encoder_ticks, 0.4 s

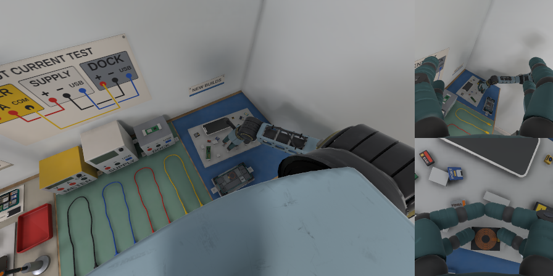R joints -16 49 -18 111 23 -58 105, 395 -322 43, 39 -4 -92, 29 -94 16, 0, tips 19 -5 109, 19 8 109, -19 24 109, -19 -19 109. L joints 42 52 18 93 -51 94 -99, 427 312 652, 25 -96 -7, -88 -26 40, 112, tips 19 66 131, 19 -66 131, -19 -66 131, -19 66 131. Torso joints 899. Base. Head -28 60. Camera 111 -31 720, 44 -24 -87, -48 -88 0
1862,2603,1844,3311,2313,1389,3241,0,19,-5,109,19,8,109,-19,24,109,-19,-19,109,2527,2639,2254,3109,1467,3117,921,112,19,66,131,19,-66,131,-19,-66,131,-19,66,131,899,0,0,2048,1724,2732

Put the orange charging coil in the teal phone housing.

1988,2717,1682,3373,2466,1245,2819,0,19,-4,108,19,5,108,-19,20,108,-19,-16,108,2528,2639,2254,3109,1467,3117,921,112,19,66,131,19,-66,131,-19,-66,131,-19,66,131,899,0,0,2048,1724,2732
